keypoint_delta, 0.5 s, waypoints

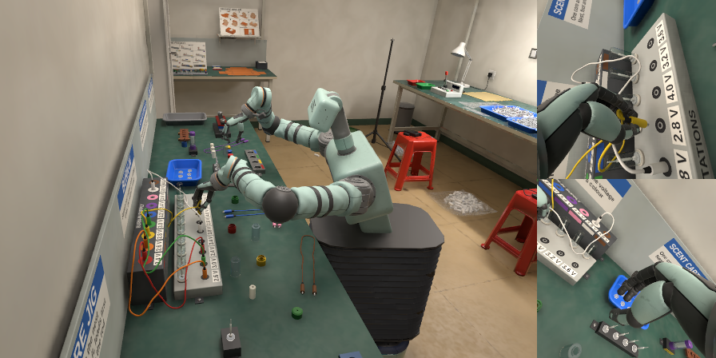R -116 517 1361, -6 100 -3, -99 -6 -14, 21, tips 13 22 105, 20 56 105, 6 56 105. L -204 656 1065, -30 91 -29, 78 6 -62, 2, tips 12 -32 104, 21 -50 106, 5 -43 104. Base. Camera 747, 2 45 89, 100 -5 0

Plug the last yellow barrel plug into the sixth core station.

R496505507518498509509503506t501500500i501501500m500500500 L500510500497500504504501498t501493498i499506498m500501499 B500500500
